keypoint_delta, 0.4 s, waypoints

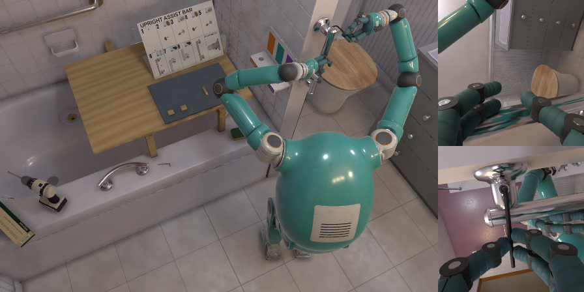R 523 1002 1143, -90 9 -43, 13 99 -6, 0, tips 0 -8 145, 12 7 147, -12 8 146. L 464 1144 1100, 77 39 50, -32 92 -21, 22, tips 0 20 145, 12 -19 147, -12 -19 147. Base. Camera 2329, 2 85 53, 100 -2 0

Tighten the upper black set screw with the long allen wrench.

R498493503500497500502496495t500527484i500475485m500477487 L499500502499505499502497501t500500500i500500500m500499500
